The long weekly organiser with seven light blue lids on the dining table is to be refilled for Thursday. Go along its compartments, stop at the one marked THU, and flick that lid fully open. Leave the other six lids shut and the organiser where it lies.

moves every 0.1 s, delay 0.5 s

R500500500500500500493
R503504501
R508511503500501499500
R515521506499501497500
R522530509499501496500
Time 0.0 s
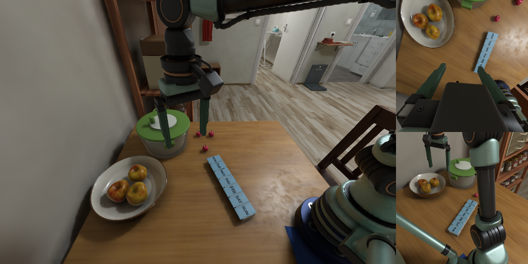C539 R497561318500600500587500550080

R526537511498502496500
R528542511498503495500
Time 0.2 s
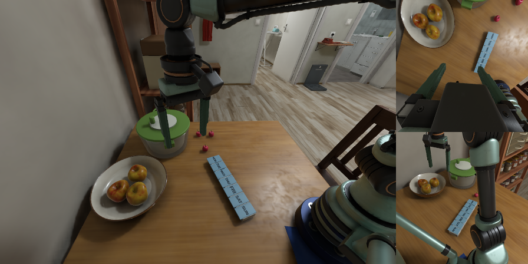C539 R497561318500600500587500550078

R529545511498503495500
R527544510498503496500
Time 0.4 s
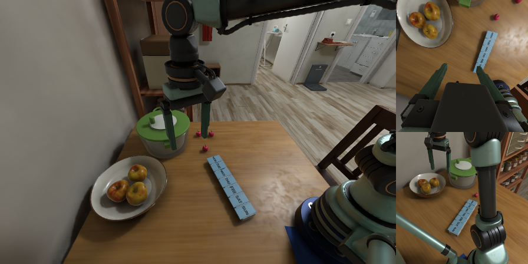C539 R500564319501600500587500549073

R526546510498503496500
R526546509498503496500
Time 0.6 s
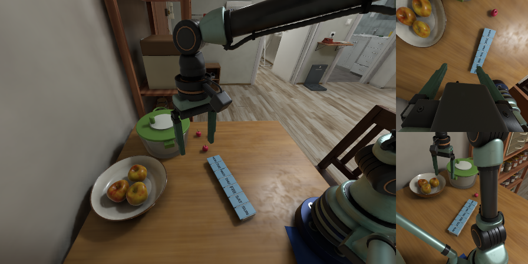C539 R504569321503600499587498549073

R524543508498503496500
R520539507498503496500
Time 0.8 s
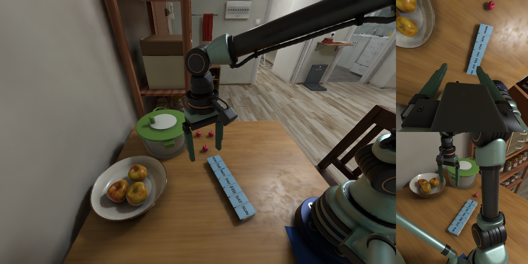C539 R511581324508600497588494546073

R515532505498503497500
R510521503
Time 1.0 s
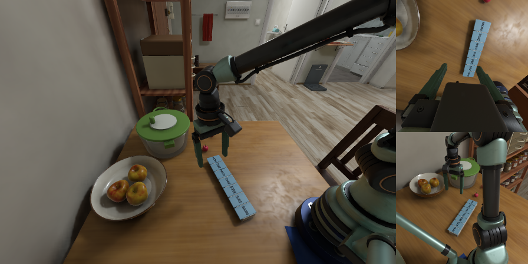C539 R517591326511599496589492544073

R505511501
R501504500
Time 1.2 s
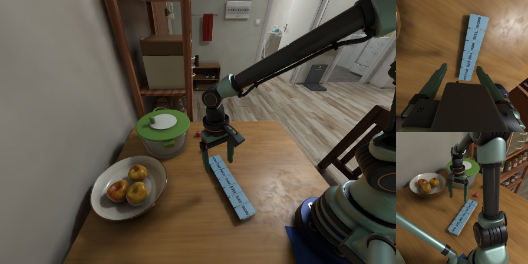C539 R523601328513599494590490543073

hold
hold
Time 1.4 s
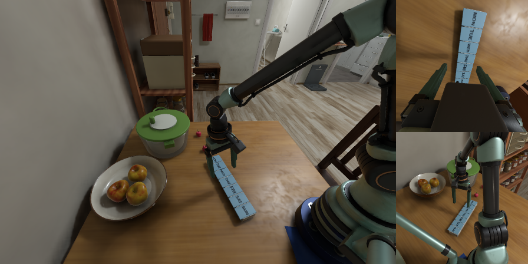C539 R527609330516598491591488541073

R500500500
R503505500500501500500
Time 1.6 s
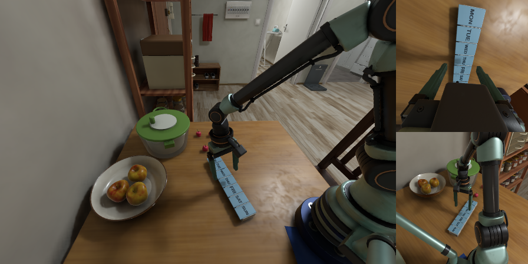C539 R529613331517598491591488540073

R506510500500502500500
R506516500500502499500
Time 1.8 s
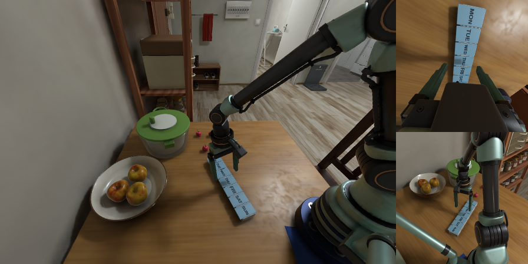C539 R529614330517598491591488540073

R506521500500502499500
R504522500500502500500
R502519500
R501515500
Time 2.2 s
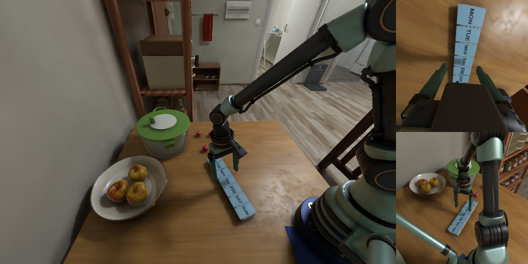C539 R530614330517598491591488539073

R500511500
R500506500
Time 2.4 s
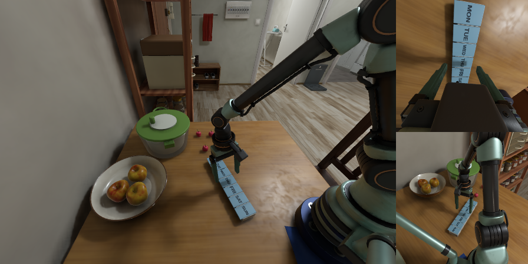C539 R531618330517598491592488538073

hold
hold
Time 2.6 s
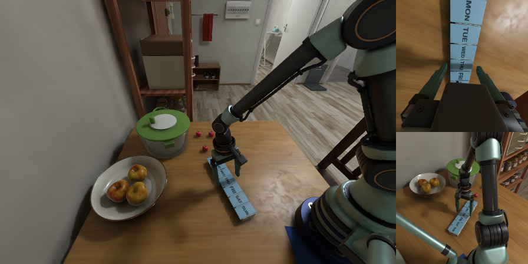C539 R532623330517598490592488537073

R500499500500500500497
R500500500500501500496
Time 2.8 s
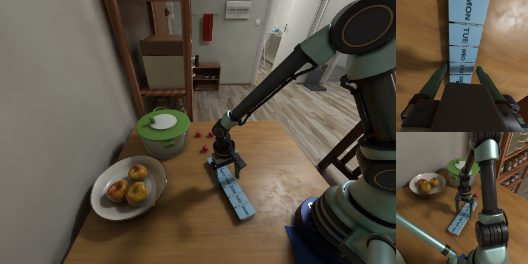C539 R533626330517598490592488536073

R500500500
R500500500500500500497
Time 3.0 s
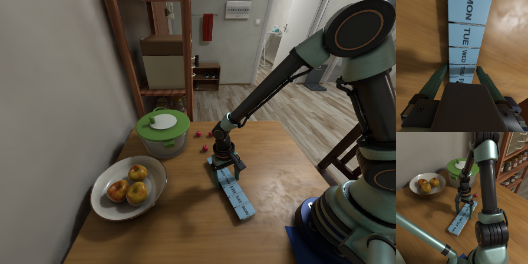C539 R533628330517598490592488536073

hold
R500500500500500500497
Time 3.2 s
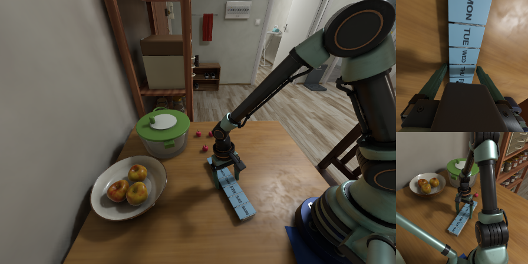C539 R533628330517598490592488536073

hold
R500500500500500500497
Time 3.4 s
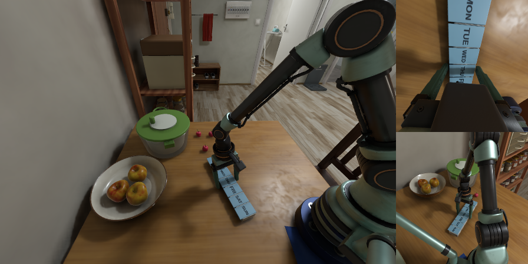C539 R533628330517598490593488536069

hold
R500500500500500500497
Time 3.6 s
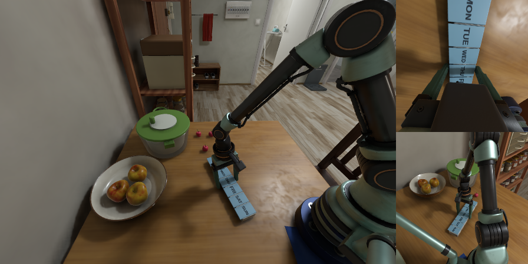C539 R533628330517598490593488536066

hold
hold
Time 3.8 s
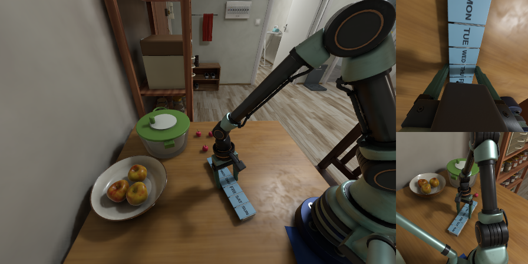C539 R533628330517598490593488536063

R500500500500500500496
R500499500501500503509
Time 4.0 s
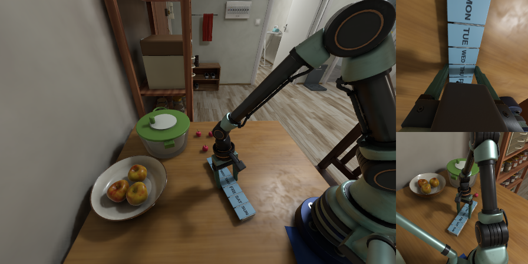C539 R533628330517598490593488536060

R500499500503499505500
R499499500504499506500
R499499500503500506500
R499499500503500505497
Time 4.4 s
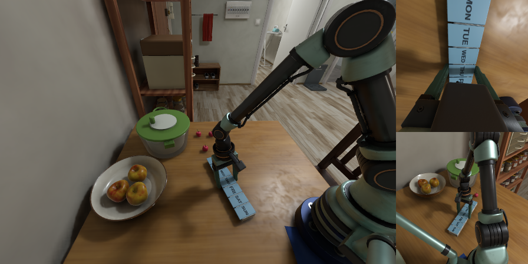C539 R533628330517598490593488536060

R500499500502500504521
hold
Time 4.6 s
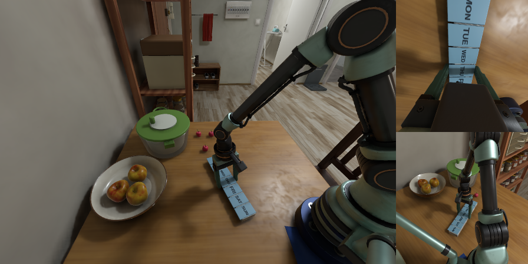C539 R533627330514599492593490536060

hold
hold
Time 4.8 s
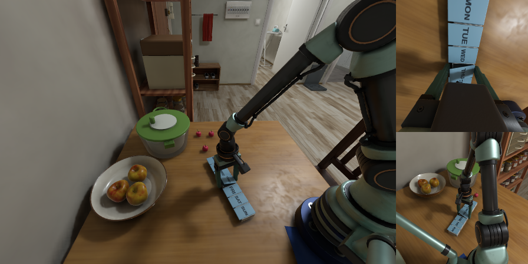C539 R532627330510599495593493536059

R500501501
R503504502
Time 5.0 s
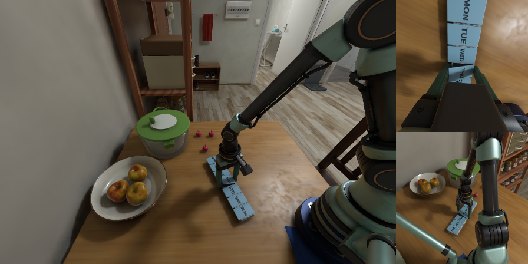C539 R532627330506600497593496536056

R507505503
R507501502
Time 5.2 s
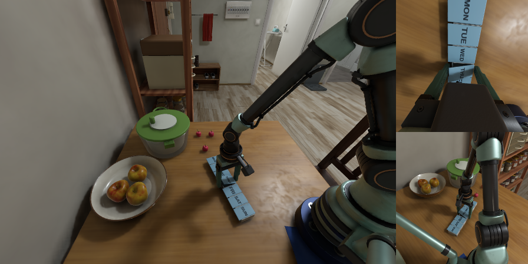C539 R532627330505600497593496536076

R504496501
R502493501
